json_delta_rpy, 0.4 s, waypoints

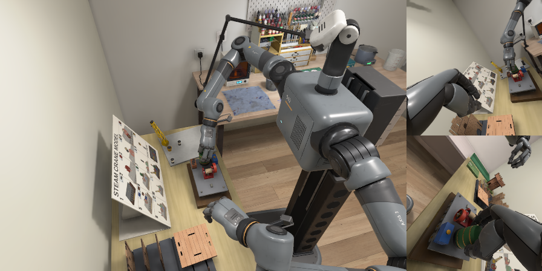R 426 -138 132, 28 -4 -96, 15 99 0, 42, tips 16 17 124, 26 75 125, 6 76 125, -14 42 57. L 436 263 296, 20 -36 -91, -54 74 -41, 4, tips 17 -36 124, 24 -57 124, 6 -56 125, -13 -57 121. Base. Camera 525 620 948, -9 -73 -68, -99 13 -1

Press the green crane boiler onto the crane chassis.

{"right": {"position": {"x": 0.7, "y": -0.1, "z": -3.2}, "rotation": {"roll": -0.6, "pitch": -1.1, "yaw": 0.0}, "grip": 0.28, "thumb": {"thumb_x": 2.4, "thumb_y": 27.4, "thumb_z": -7.0}, "index": {"index_x": -1.0, "index_y": -14.6, "index_z": -2.8}, "middle": {"middle_x": 0.0, "middle_y": -14.8, "middle_z": -4.1}, "ring": {"ring_x": 0.2, "ring_y": -0.8, "ring_z": 0.5}}, "left": {"position": {"x": -0.1, "y": 0.1, "z": 0.0}, "thumb": {"thumb_x": -0.1, "thumb_y": 0.3, "thumb_z": -0.6}, "index": {"index_x": 0.1, "index_y": 0.1, "index_z": 0.0}, "middle": {"middle_x": 0.0, "middle_y": -0.6, "middle_z": -0.2}, "ring": {"ring_x": -0.5, "ring_y": -0.7, "ring_z": 0.0}}}
